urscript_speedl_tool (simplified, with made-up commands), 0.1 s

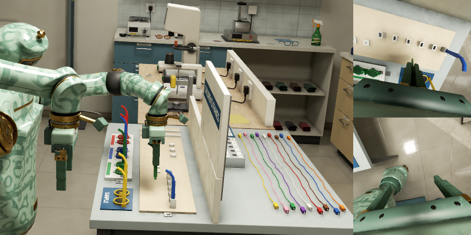R -226 523 1272, 0 100 0, 6 0 -100, 110. L -23 645 1726, 3 100 -1, 6 -1 -100, 7. Base. Camera 751, 2 28 96, 100 -6 0

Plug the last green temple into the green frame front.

right: speedl(in_tool([0.000, 0.000, 0.000, 0.00, 0.00, 0.00]), a=5)
right: rq_move(0)
left: speedl(in_tool([-0.135, -0.174, -0.004, 0.00, -0.06, -0.04]), a=5)
left: rq_move(255)
set_base([0.000, 0.000, 0.00])
